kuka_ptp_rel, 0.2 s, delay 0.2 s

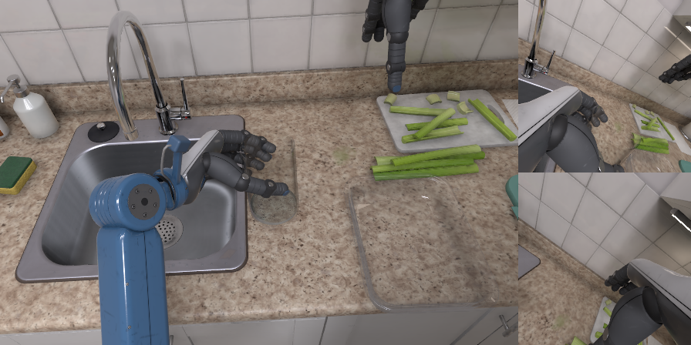R joints 88 22 -77 100 -126 93 -107, 769 35 296, 0 0 -100, 100 0 0, 136, tips 21 -15 175, 30 148 177, 6 149 178, -18 150 173, -40 147 146. L joints 2 21 16 123 66 -76 45, 629 250 158, 9 -89 -44, -98 -16 13, 90, tips 21 -10 177, 30 -120 178, 5 -123 178, -18 -121 173, -39 -119 155. Torso joints 467. Camera 161 273 674, 66 0 -75, -4 -100 -4

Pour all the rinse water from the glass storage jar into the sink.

L: PTP_REL {A1 0.25, A2 1.08, A3 1.82, A4 -2.26, A5 2.62, A6 -2.64, A7 5.30}
L: GRIP(75.4)
